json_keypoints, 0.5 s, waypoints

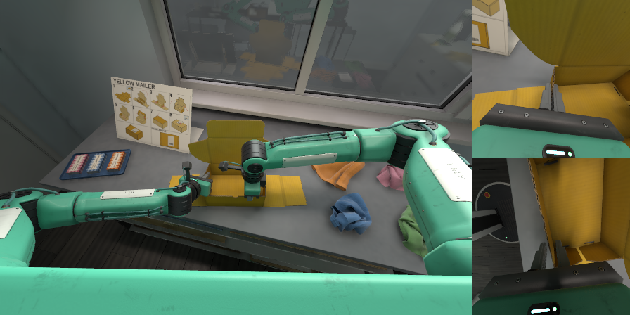R 447 -42 92, -1 0 -100, 100 -1 -1, 20. L 549 132 61, 82 -22 -54, -25 -97 1, 2. Base. Head 1 50. Camera 132 2 678, 64 1 -77, 2 -100 0
{"right": {"points": [448.8, -41.9, 211.5, 427.4, -41.4, 91.8, 467.1, -41.8, 91.3]}, "left": {"points": [451.0, 158.5, 124.9, 546.2, 121.7, 60.7, 551.7, 143.3, 60.5]}, "base": [0.0, 0.0, 0.000], "head": [0.017, 0.874]}

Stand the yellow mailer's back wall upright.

{"right": {"points": [462.0, -148.8, 257.5, 452.2, -115.0, 142.3, 469.5, -124.7, 139.7]}, "left": {"points": [450.9, 165.1, 118.0, 546.3, 126.4, 55.6, 551.3, 145.7, 54.5]}}
